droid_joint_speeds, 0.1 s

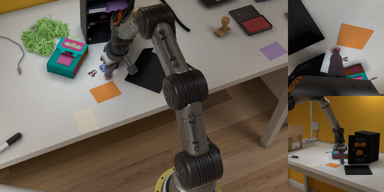R joints 4 40 27 78 11 20 -24, 551 -25 14, 26 5 -96, -17 99 0, 0. Camera -418 440 1238, 53 -34 -78, -45 -89 8

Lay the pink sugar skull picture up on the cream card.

[-0.11, 0.10, -0.10, -0.06, -0.37, 0.14, 0.64, 1.00]
